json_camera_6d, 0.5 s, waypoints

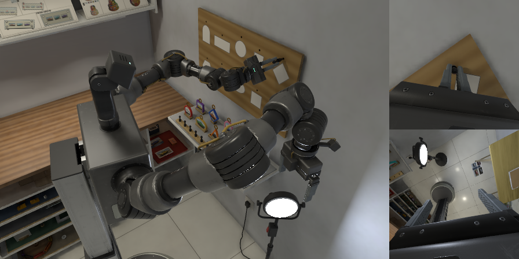R 290 153 888, 3 77 64, 37 58 -72, 110. L 339 -286 1294, 91 -40 12, 40 92 2, 13. Base. Camera 1209, -3 -77 -63
{"right": {"position": [0.290, 0.153, 0.888], "rotation": [0.928, -0.255, 0.271, 0.371, 0.583, -0.723], "gripper": 0.110}, "left": {"position": [0.339, -0.286, 1.294], "rotation": [0.118, -0.028, -0.993, 0.398, 0.917, 0.022], "gripper": 0.013}, "base": [0.000, 0.000, 0.000]}

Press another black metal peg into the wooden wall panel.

{"right": {"position": [0.290, 0.153, 0.888], "rotation": [0.928, -0.255, 0.271, 0.371, 0.583, -0.723], "gripper": 0.110}, "left": {"position": [0.351, -0.290, 1.300], "rotation": [0.120, -0.027, -0.992, 0.398, 0.917, 0.023], "gripper": 0.000}, "base": [0.000, 0.000, 0.000]}
